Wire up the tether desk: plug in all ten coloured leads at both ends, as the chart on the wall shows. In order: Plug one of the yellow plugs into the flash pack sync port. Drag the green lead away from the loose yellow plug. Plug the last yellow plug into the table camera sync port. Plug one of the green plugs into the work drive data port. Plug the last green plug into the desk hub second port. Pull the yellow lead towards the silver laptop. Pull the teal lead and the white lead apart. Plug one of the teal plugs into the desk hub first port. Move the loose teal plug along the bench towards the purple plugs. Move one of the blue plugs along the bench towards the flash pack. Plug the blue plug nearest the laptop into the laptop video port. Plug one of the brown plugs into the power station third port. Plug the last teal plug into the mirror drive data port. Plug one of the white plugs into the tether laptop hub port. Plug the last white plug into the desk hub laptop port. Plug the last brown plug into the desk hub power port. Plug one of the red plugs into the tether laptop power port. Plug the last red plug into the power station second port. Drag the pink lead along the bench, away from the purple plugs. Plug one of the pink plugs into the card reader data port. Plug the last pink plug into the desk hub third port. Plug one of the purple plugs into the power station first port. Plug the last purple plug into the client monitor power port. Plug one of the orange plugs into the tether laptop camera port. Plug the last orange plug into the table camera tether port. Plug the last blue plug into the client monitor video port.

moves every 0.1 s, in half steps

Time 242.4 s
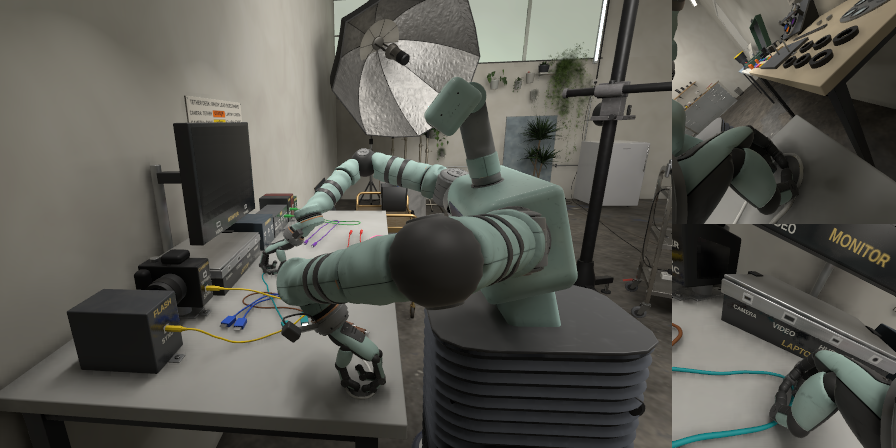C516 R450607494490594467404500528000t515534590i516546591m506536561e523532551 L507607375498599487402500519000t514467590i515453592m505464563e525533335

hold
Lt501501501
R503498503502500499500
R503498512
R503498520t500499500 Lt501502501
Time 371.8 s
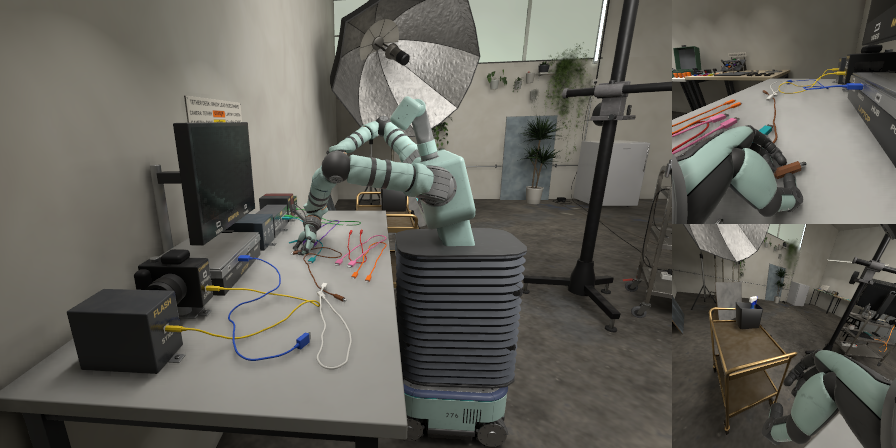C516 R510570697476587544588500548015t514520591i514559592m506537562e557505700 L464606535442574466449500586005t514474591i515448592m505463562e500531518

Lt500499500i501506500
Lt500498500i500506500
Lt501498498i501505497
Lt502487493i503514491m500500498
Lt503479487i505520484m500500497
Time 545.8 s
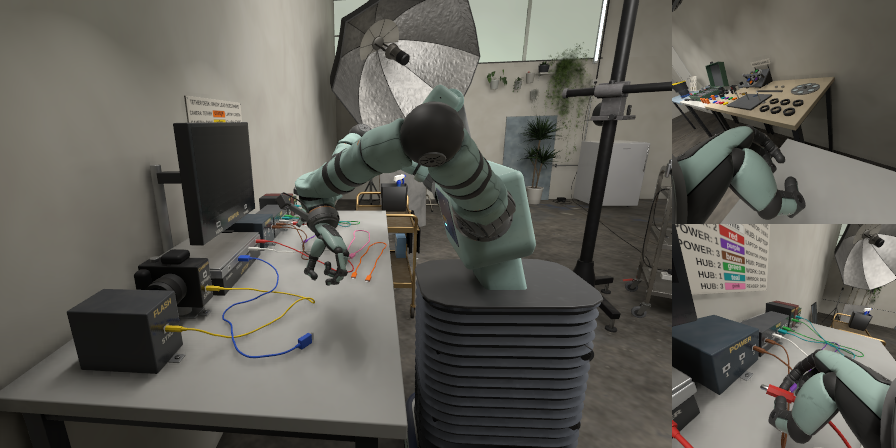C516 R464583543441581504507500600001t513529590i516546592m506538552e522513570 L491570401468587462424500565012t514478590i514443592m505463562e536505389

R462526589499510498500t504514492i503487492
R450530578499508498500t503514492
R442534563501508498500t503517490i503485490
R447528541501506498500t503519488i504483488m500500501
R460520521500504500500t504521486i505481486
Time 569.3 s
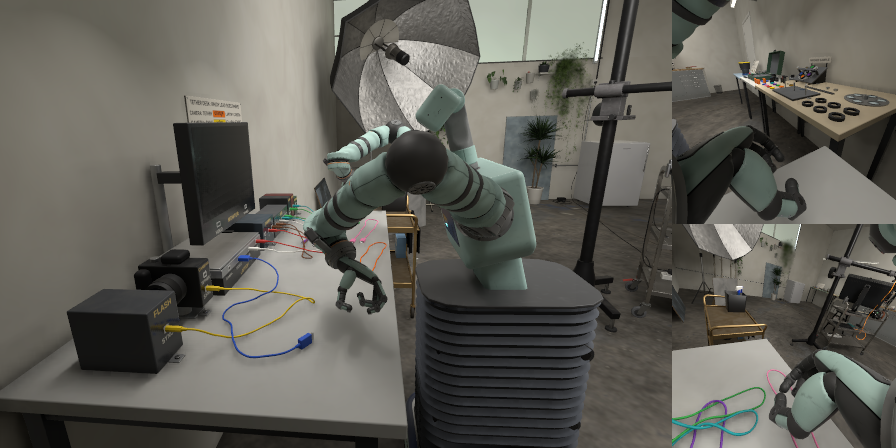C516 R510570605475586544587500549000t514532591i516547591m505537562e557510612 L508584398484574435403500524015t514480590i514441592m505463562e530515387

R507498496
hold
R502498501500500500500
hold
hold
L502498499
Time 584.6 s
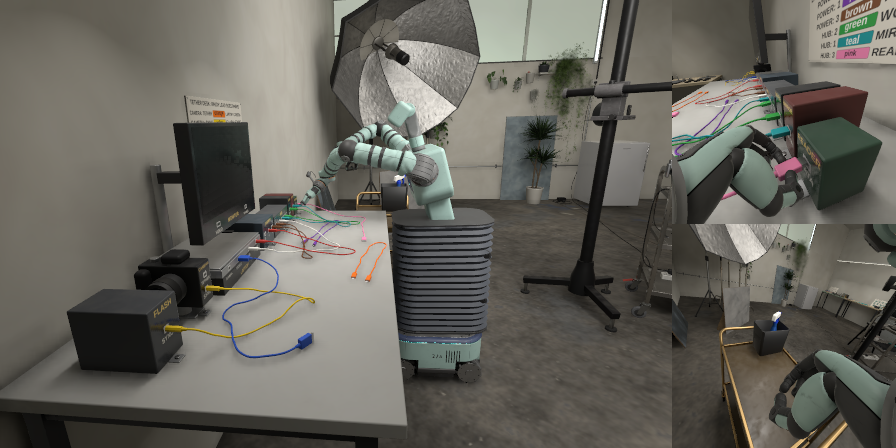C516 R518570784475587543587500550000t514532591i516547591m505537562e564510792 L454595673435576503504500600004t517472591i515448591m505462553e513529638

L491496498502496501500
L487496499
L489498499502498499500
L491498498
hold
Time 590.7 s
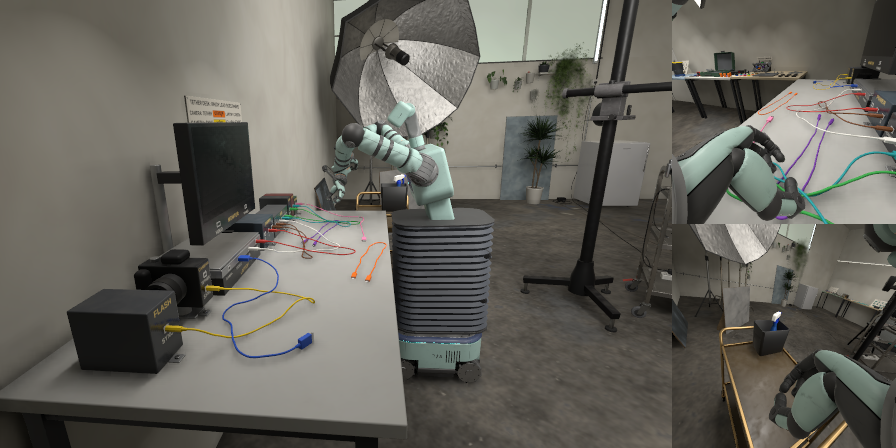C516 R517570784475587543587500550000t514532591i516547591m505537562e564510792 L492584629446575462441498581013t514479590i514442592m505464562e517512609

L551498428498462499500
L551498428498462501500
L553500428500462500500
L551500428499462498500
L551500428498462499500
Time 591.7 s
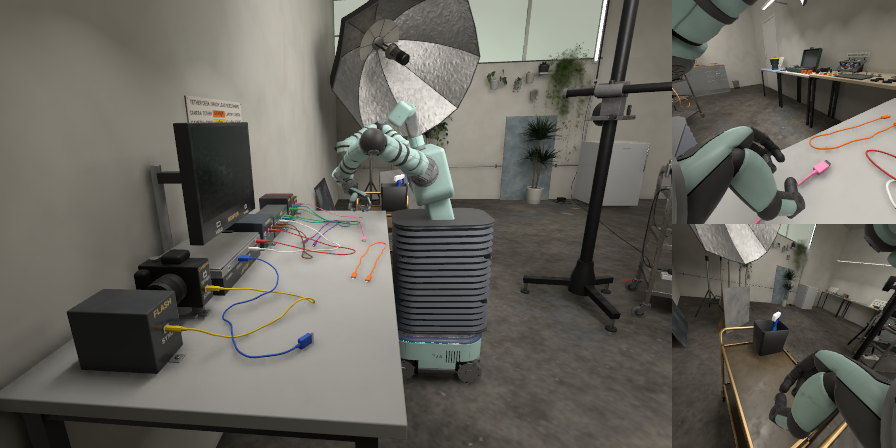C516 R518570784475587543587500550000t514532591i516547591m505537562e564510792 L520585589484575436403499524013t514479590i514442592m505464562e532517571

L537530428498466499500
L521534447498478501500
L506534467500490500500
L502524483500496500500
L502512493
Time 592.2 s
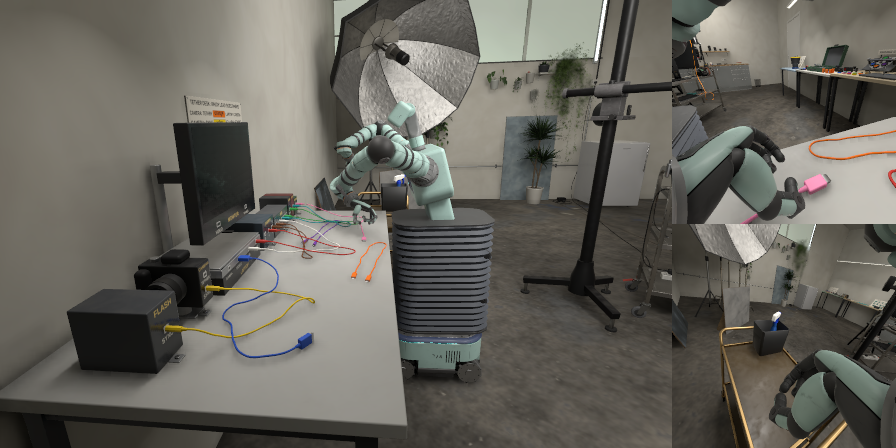C516 R517570784475587544587500550000t514532591i516547591m505537562e564510792 L524594578494574433400500509013t514479590i514442592m505464562e538523562

L501502498
L501500498500500500500
hold
hold
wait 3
L503496503
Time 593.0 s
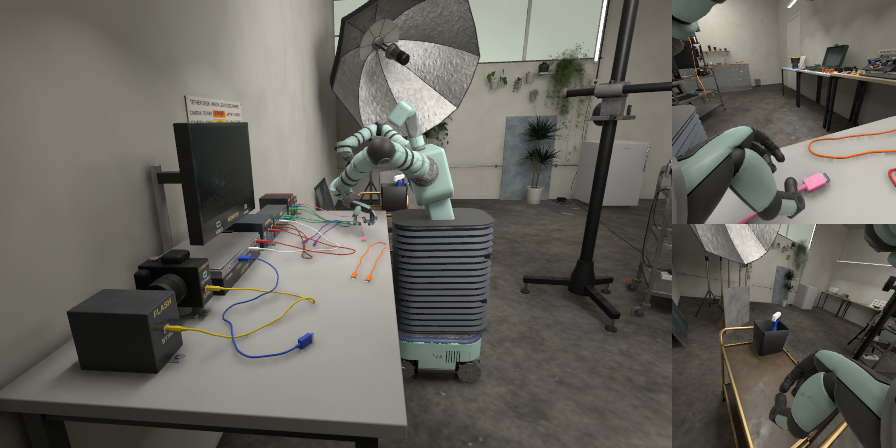C516 R517570784475586544587500550000t514532591i516547591m505537562e564510792 L524595577494574433400500509013t514479590i514442592m505464562e538523562

hold
hold
hold
L499506490500498500500t500501500
L499516480500496500500
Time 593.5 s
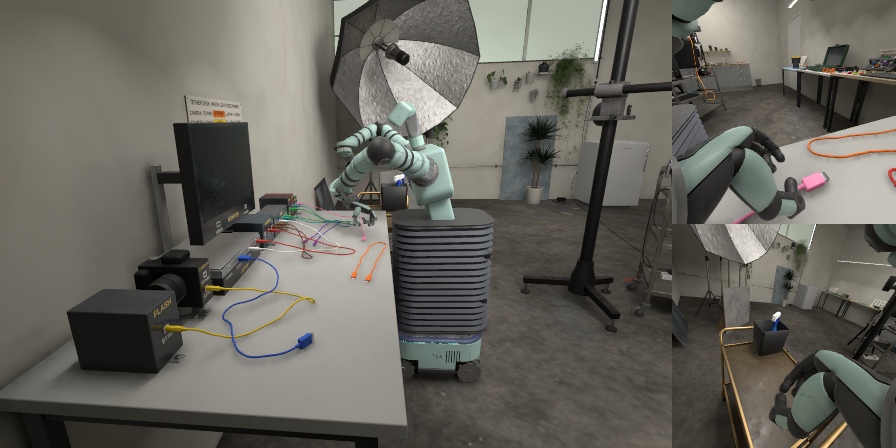C516 R517570784475587544587500550000t514532591i516547591m505537562e564510792 L523596576495574433400500508014t514479590i514442592m505464562e538524562

L499524471
L497528468500498500500
L499524471
L500520477
L501518487
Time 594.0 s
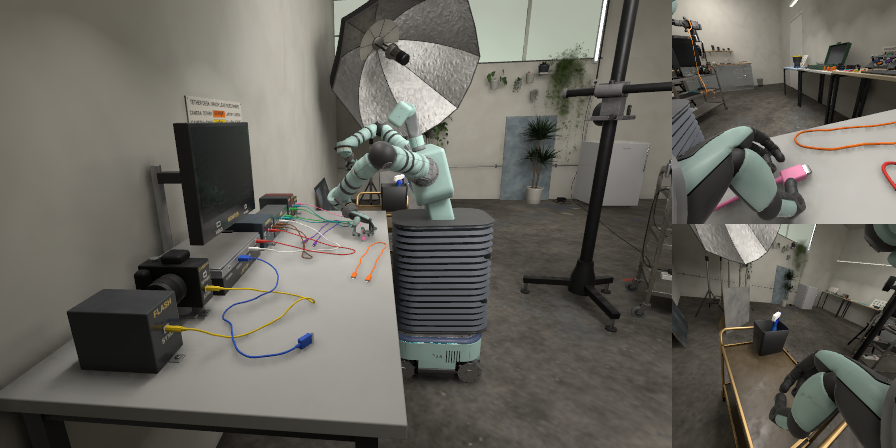C516 R517570784475586544587500550000t514532591i516547591m505537562e564510792 L523604569496574433400500506014t514480590i514442592m505464562e538527560

L501518498
L502512501
L502506501
hold
Li499499500
Lm500500501
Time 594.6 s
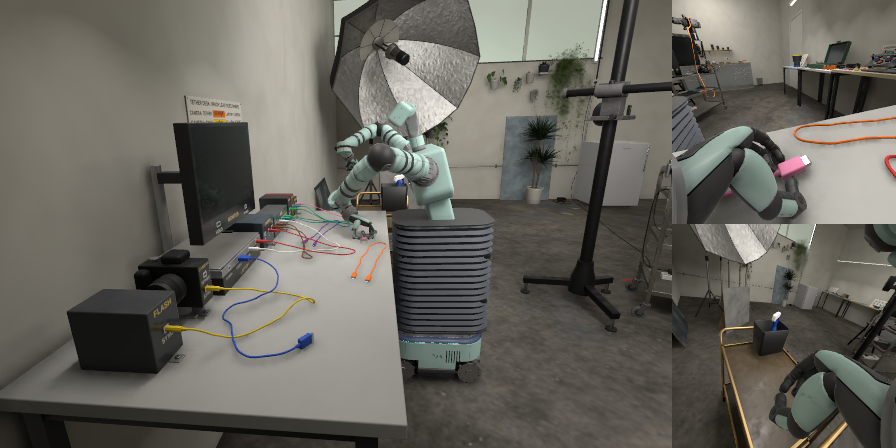C516 R518570784475586544587500550000t514532591i516547591m505537562e564510792 L523606569496574433400500506014t515480590i515442591m505464562e537529560

hold
Lt500498501i500502501
Lt500495501i500504501
Lt500495500
L501500498i500505500
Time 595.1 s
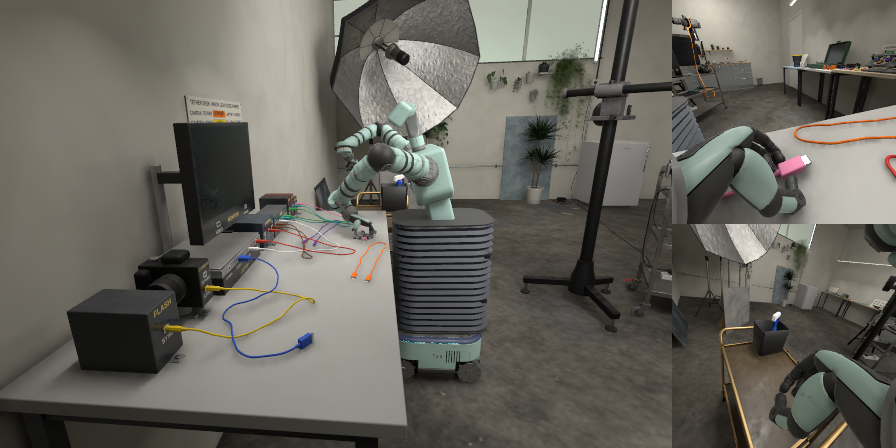C516 R518570784475587543587500550000t514532591i516547591m505537562e564510792 L523606569496574433400500506009t515476591i515445591m505464563e537529560

Li500505500
Lt499498500
Lt499502500i500501500
Lt500492496i502509496m500500498
Lt502483491i504517490m500500497
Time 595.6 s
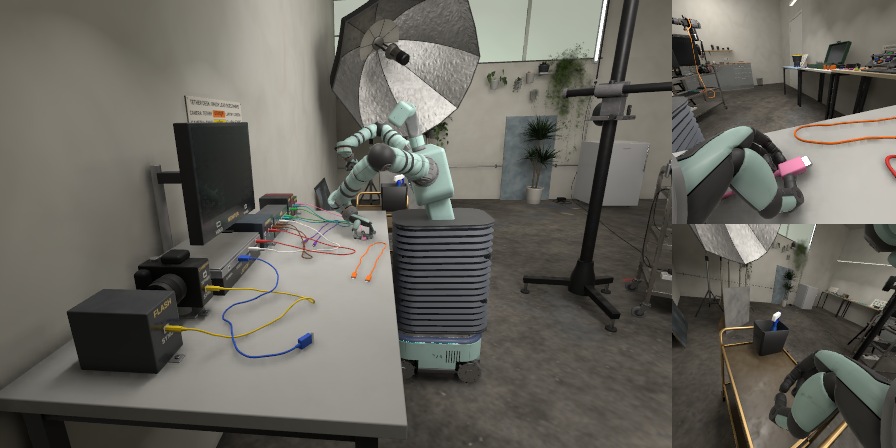C516 R517570784475587544587500550000t514532591i516547591m505537562e564510792 L523606569496574433400500506006t515475590i515449591m505464562e537529560

Lt503477486i505521485
Lm500500497
Lt502477486i505522485m500500497
Lt502477485
Lm500500497
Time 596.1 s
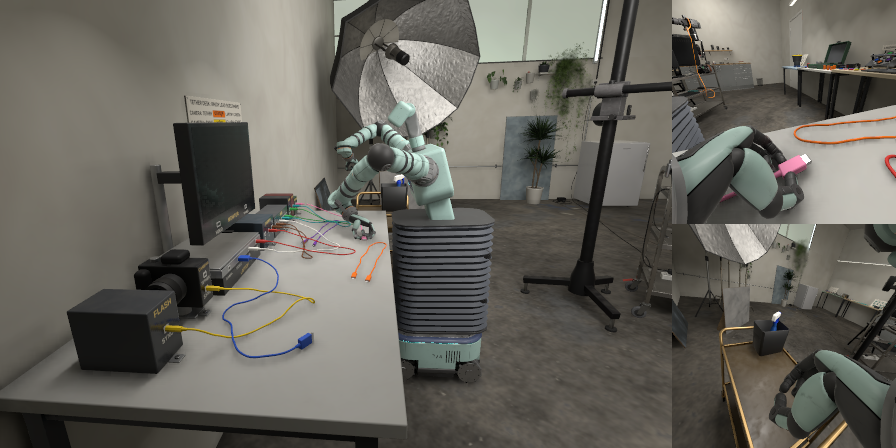C516 R517570784475586544587500550000t514532591i516547591m505537562e564510792 L523606569496574433400500506005t516474591i515449591m505464557e537529560

hold
L501498498
L501486498m500500498
L502470499501502502500
L502440501501512502500t500481488i504519487m500499498
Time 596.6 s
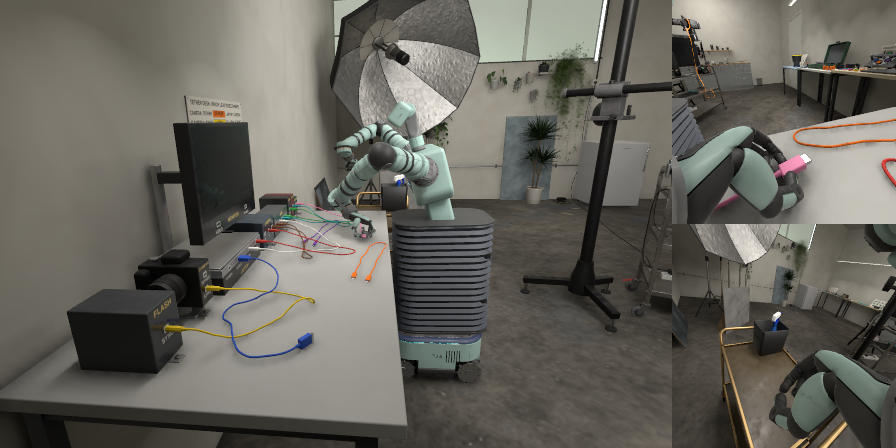C516 R517570784475586544587500550000t514532591i516547591m505537562e564510792 L522603569495574433400500507004t517473591i515449592m505464554e539527560

L501418504502524499500t500485491i504516490m500500498
L490424517501530498500t500487493i503513492m500499498
L477442529501532498500t500485491i503515490
L465464538501534498500t500483489i504517488m500499500
L459480546501536498500t500486492i503514491m500499500
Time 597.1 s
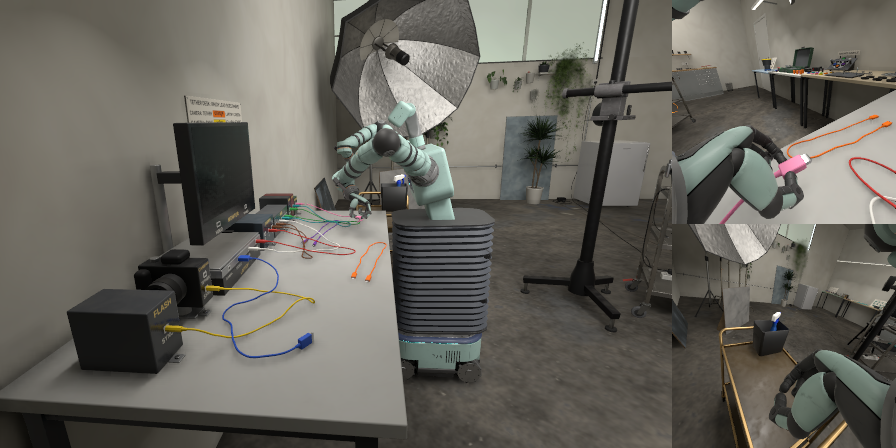C516 R518570784475586544587500550000t514532591i516547591m505537562e564510792 L517587575478576439406500535005t516473591i515449592m505462552e541517563

L455490549502536499500t500490495i502511494
L457496549502534499500t500488494i502512493
L457498549502534499500t500486492i502514491
L457498549502536499500t501483490i503516489
L457500547501536498500t501481489i504518488
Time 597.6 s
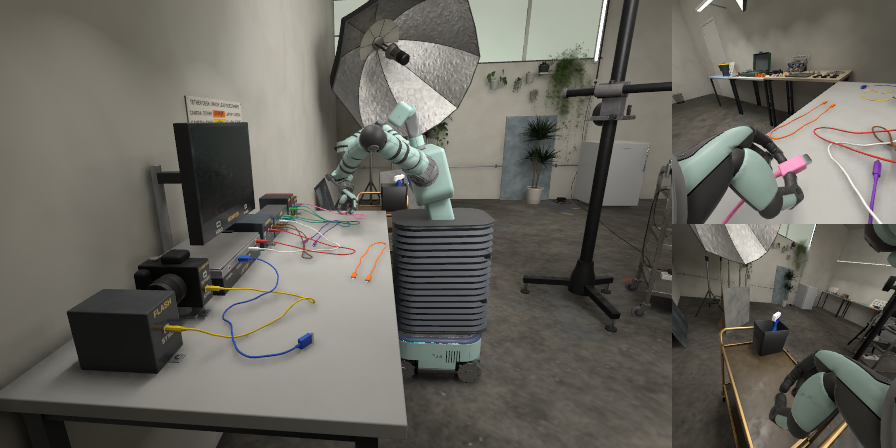C516 R517570784475586544587500550000t514532591i516547591m505537562e564510792 L504586589460577451423501564006t516474591i516449592m505462552e531513575

L457500547503536497500t501479487i504520486
L455498547504536499500t502477485i505521484
L457498547502534499500
L457498547501534498500
L455498547501536498500
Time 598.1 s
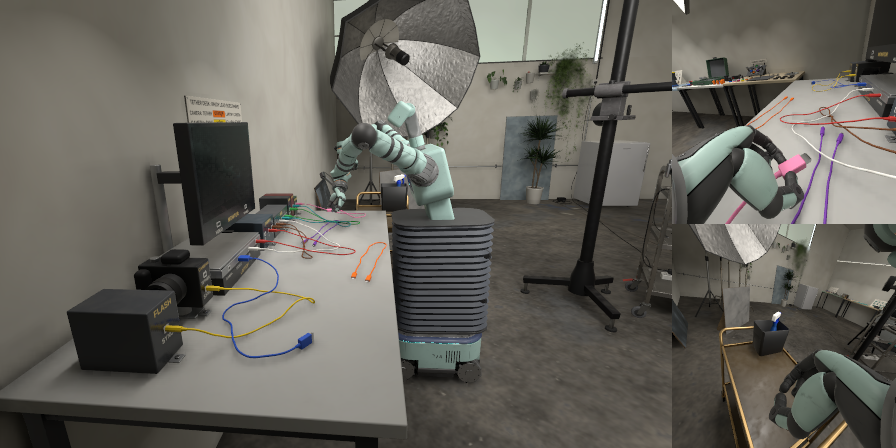C516 R517570784475586544587500550000t514532591i516547591m505537562e564510792 L490587604449579468449502586005t517474591i515449592m505462552e525512585

L455498547501536498500
L454500545501536498500
L454500544502536499500
L451502540502536499500
L447506535501536498500e487520506
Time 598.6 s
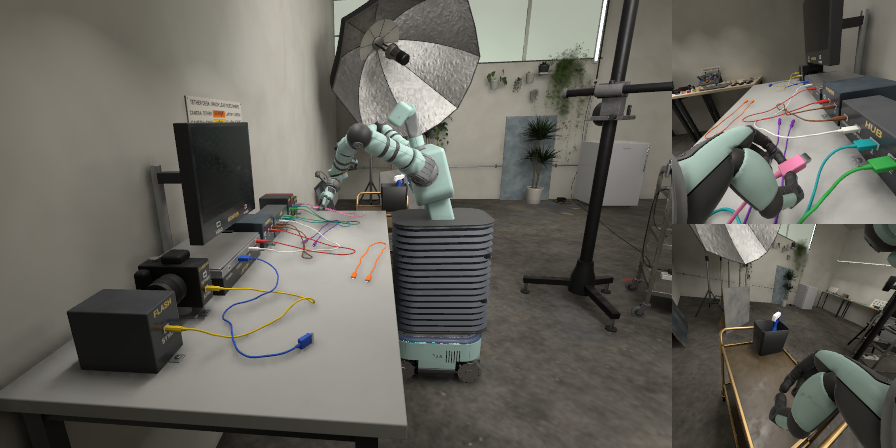C516 R517570784475587543587500550000t514532591i516547591m505537562e564510792 L476588618443581487481502598005t517473591i515449592m505462552e521513592

L444512530501536498500e486524504
L439518519501536498500e488528495
L436520509501534498500e490526494
L445518502502524499500e489528497
L457514501501514502500
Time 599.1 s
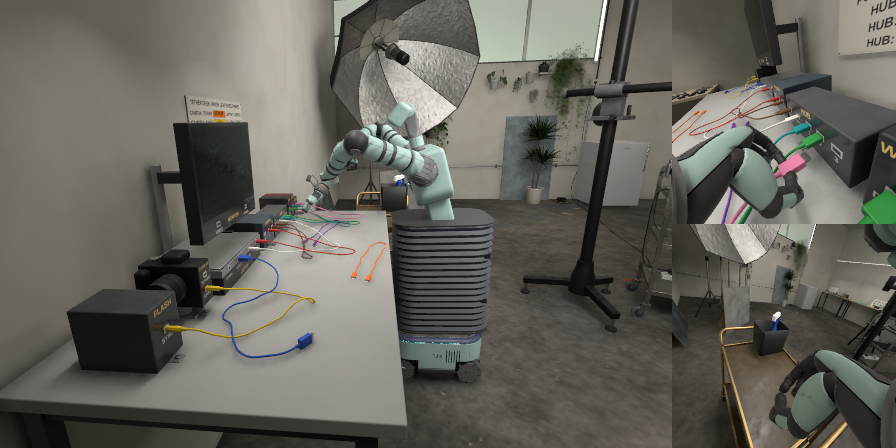C516 R517570784475587543587500550000t514532591i516547591m505537562e564510792 L459593624445583504511502599005t517473591i515449592m505462552e518519592

L473508499
L487504497501502502500
Lt501479486i505520485
L499498498t500483490i504517489
Lt499487493i503514492m500500499
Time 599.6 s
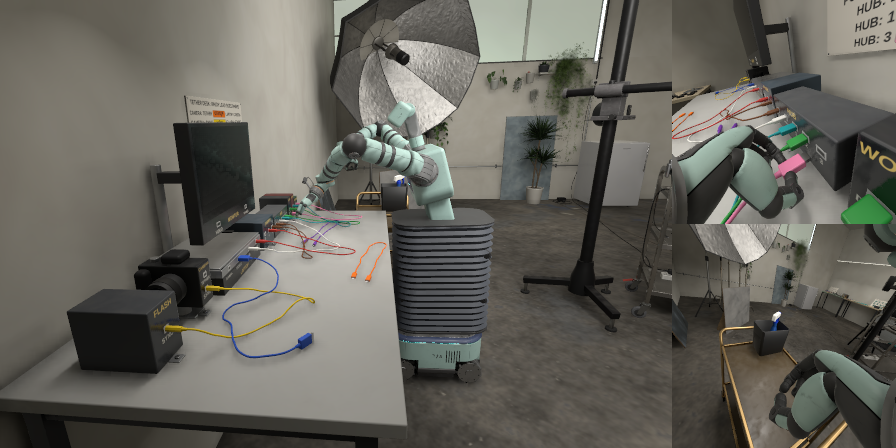C516 R517570784475587543587500550000t514532591i516547591m505537562e564510792 L455595624444583506514502599005t517473591i515449592m505462552e517521593

Lt499490495i502511494
Lm500501500
hold
hold
hold
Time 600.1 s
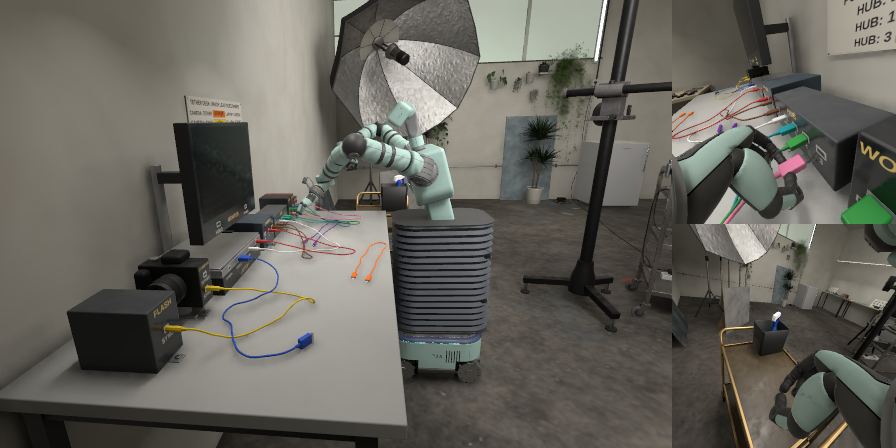C516 R517570784475587543587500550000t514532591i516547591m505537562e564510792 L455595624444582506514502599005t516474591i515449592m505462552e517521593

L496496499498502494500
L489496499499502490500
L487498499499502490500
L488496501497502490500
L492496500
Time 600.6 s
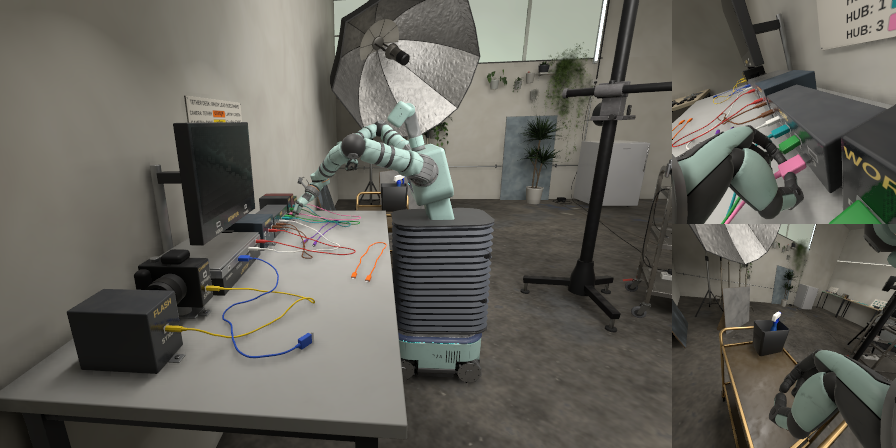C516 R517570784475587544587500550000t514532591i516547591m505537562e564510792 L452595624451587505516503599005t516474591i515449592m505463552e516522594

L494496500499500498500
L494496500
L492496500t500488494i502512493m500500501
L487498499500498500500t500486492i503514491
L485500500500494500500t501483491i504516490
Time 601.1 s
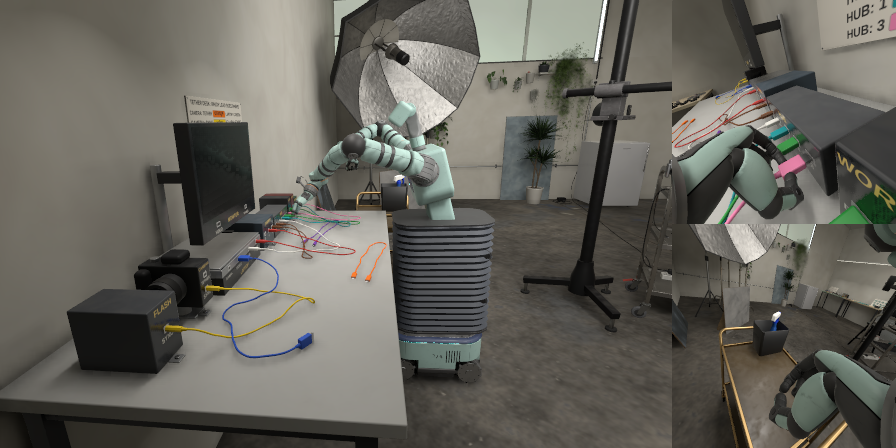C516 R518570784475586543587500550000t514532591i516547591m505537562e564510792 L451595625452587503513503599005t516474591i515450591m505463552e516522596

Lt501481489i504518488
Lt501479486i504519486
Lt502477485i505521485
hold
hold
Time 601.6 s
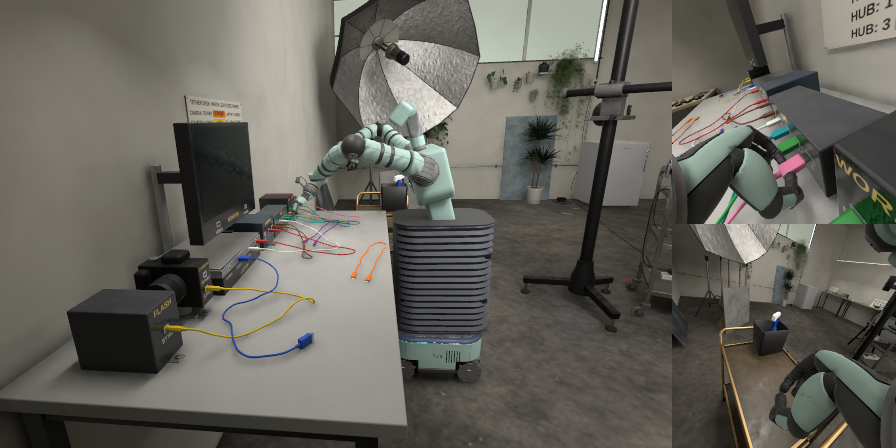C516 R518570784475586543587500550000t514532591i516547591m505537562e564510792 L451595625451587502511503599005t516474591i515449591m505462553e515523597

L496500499i505521484
L505500497
L514500496
L520498497
Lt501479486i505520486
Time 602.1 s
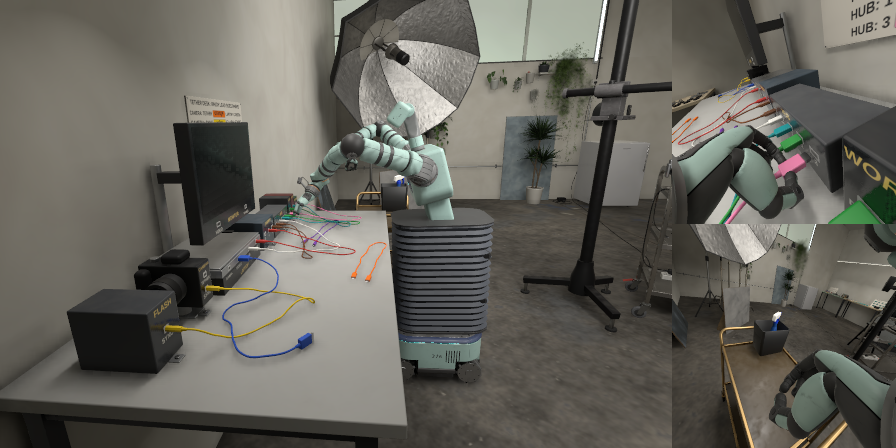C516 R517571784475587544587500550000t514532591i516547591m505537562e564510792 L453595624451587503513503599005t517473591i515449591m505462553e516521595

L510494497t500483489i504517489m500499499
Lt500487492i503513492
Lt499490494i502511494
hold
L502498499
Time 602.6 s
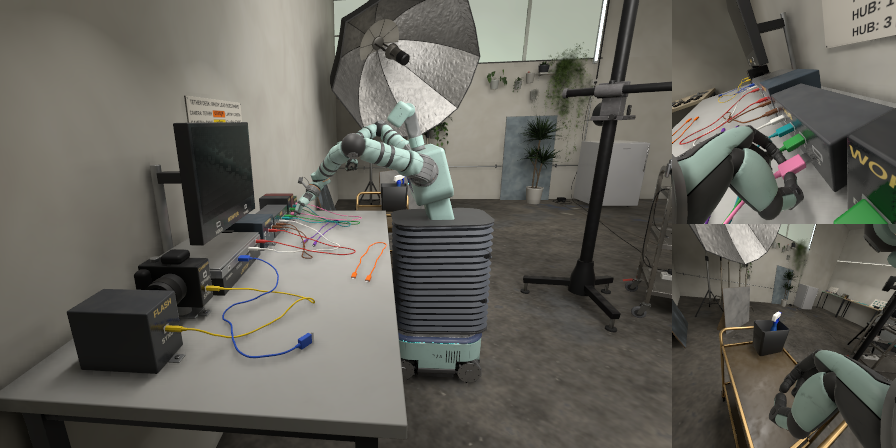C516 R517570784475587543587500550000t514532591i516547591m505537562e564510792 L454595624452587503513503599006t516474590i515449592m505462552e516521595

hold
L498498501500504500500
L492498500500510500500
L490498501499510502500
L492498500
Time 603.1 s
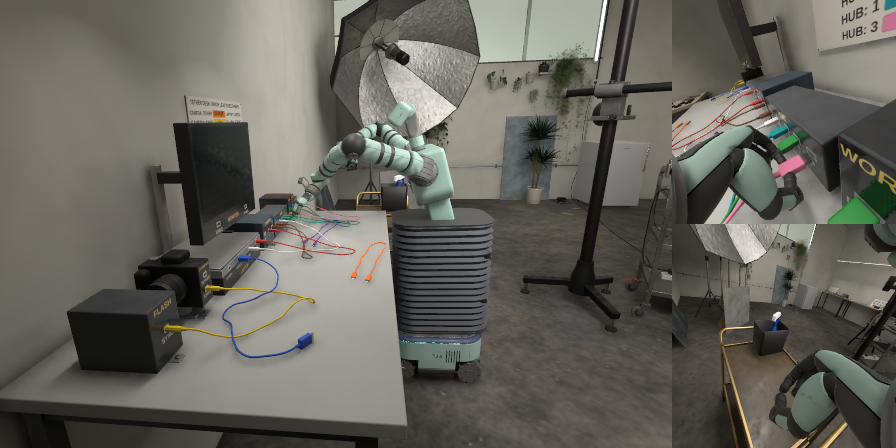C516 R517570784475587543587500550000t514532591i516547591m505537562e564510792 L452595625451587505518504598006t516474590i515449592m505462552e516522595

L494498500
L492496500t501488494i503512493m500501501
L487498499502498499500t501485493i503514492
L482498501502496499500t501483491i502516490
Lt502481489i499517488
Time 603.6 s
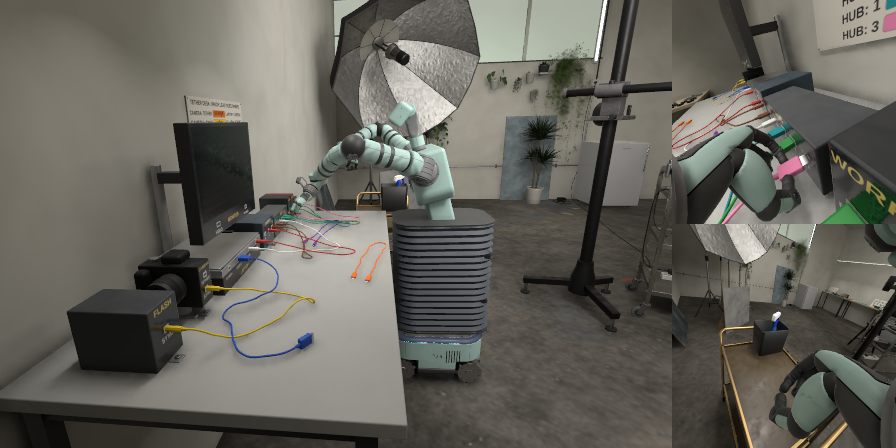C516 R518570785475587543587500550000t514532591i516547591m505537562e564510792 L450595625451587505515504599005t512474590i517450592m505462553e515523596

L493498498t505479487i502519486
Lt506477486i503521484
Li504521484
Lt507477485
L495498497500498500500
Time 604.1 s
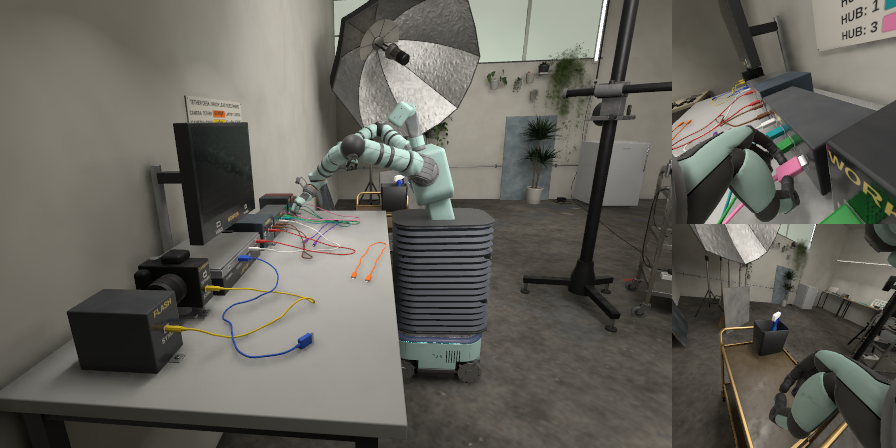C516 R518570785475587543587500550000t514532591i516547591m505537562e564510792 L450595625451587504516504599005t511474590i515449592m505462553e515523596

L501498496
L509498495
L517498495
L523498494
L519496495t502478487
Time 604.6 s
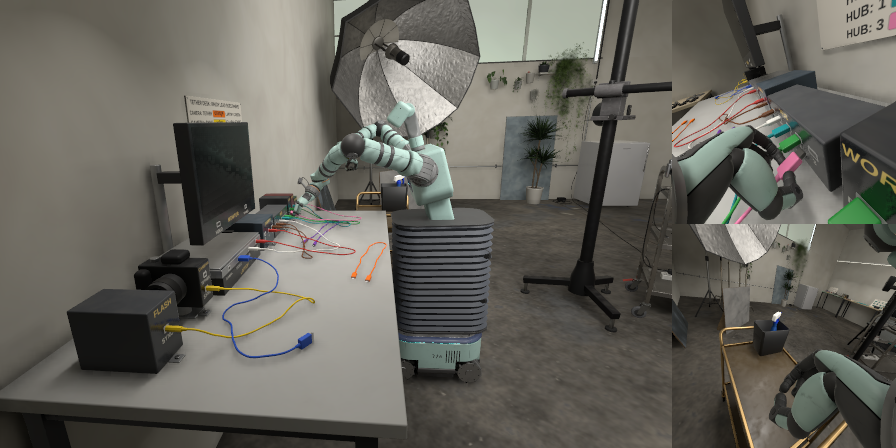C516 R517570784475587544587500550000t514532591i516547591m505537562e564510792 L453595624451587504515504599004t516473589i515450591m505462553e516521595

Lt501482491i504518487
Lt501486494i503515490m500499499
Lt500491496i502511493
hold
L516494498
